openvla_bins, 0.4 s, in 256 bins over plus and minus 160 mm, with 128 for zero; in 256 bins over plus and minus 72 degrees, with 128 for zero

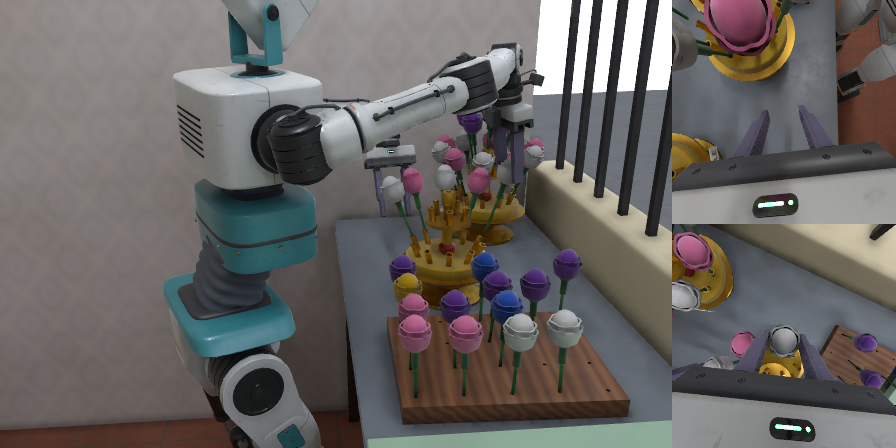R 393 -115 1414, 16 89 42, 30 37 -88, 53. L 154 -33 1616, 11 99 -5, -98 10 -16, 54. Base. Camera 704, -3 -93 -36

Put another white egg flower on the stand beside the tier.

126 131 129 129 128 131 98 128 128 128 128 128 128 108 128 128 128
